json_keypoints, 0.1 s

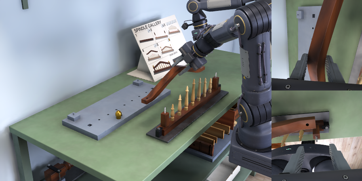R 424 -127 205, -35 0 -94, 1 -100 0, 50. L 439 110 195, 68 2 -73, -74 1 -68, 35. Base. Camera -262 1312 725, 56 -72 -42, -79 -61 -1
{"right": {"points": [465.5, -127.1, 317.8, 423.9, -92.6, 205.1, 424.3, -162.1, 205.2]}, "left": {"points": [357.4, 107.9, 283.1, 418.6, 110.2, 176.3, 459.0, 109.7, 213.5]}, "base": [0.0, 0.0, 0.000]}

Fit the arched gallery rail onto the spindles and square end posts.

{"right": {"points": [465.7, -126.9, 317.8, 424.1, -92.5, 205.1, 424.5, -162.0, 205.1]}, "left": {"points": [330.5, 92.9, 287.7, 404.3, 95.5, 192.6, 419.0, 95.2, 206.1]}, "base": [-0.2, -0.1, 0.000]}
